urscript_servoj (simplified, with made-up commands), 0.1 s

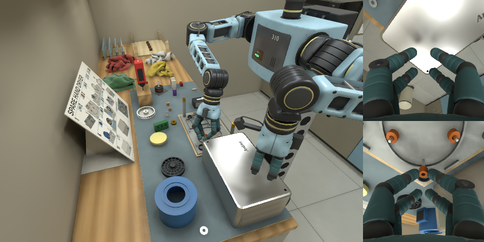R joints 90 -2 -103 87 -104 65 139, 430 144 927, 22 21 -95, -70 72 0, 10, tips 18 -13 132, 19 13 131, -19 10 131, -19 -10 130. L joints 125 91 -116 115 -86 99 -111, 382 415 1043, 0 0 -100, -72 -70 0, 19, tips 19 18 131, 19 -18 131, -19 -17 131, -19 17 131. Torso joints 723. Base. Camera 655 659 1440, -20 -76 -62, -96 28 -3
right: servoj([1.5653, -0.0303, -1.7898, 1.5150, -1.8070, 1.1371, 2.4224])
right: rq_move(232)
right: set_thumb([0.018, -0.013, 0.132])
right: set_index([0.019, 0.013, 0.131])
right: set_middle([-0.019, 0.010, 0.131])
right: set_ring([-0.019, -0.010, 0.130])
left: servoj([2.1897, 1.5827, -2.0173, 2.0035, -1.5094, 1.7316, -1.9437])
left: rq_move(212)
left: set_thumb([0.019, 0.018, 0.131])
left: set_index([0.019, -0.018, 0.131])
left: set_middle([-0.019, -0.017, 0.131])
left: set_ring([-0.019, 0.017, 0.131])
set_torso([0.723])
set_base([0.000, 0.000, 0.0000])

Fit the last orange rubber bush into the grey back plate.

right: servoj([1.5580, -0.0316, -1.7970, 1.5123, -1.8152, 1.1302, 2.4245])
right: rq_move(242)
right: set_thumb([0.019, -0.011, 0.131])
right: set_index([0.019, 0.010, 0.130])
right: set_ring([-0.019, -0.009, 0.131])
left: set_thumb([0.019, 0.017, 0.131])
set_base([0.000, 0.000, 0.0001])
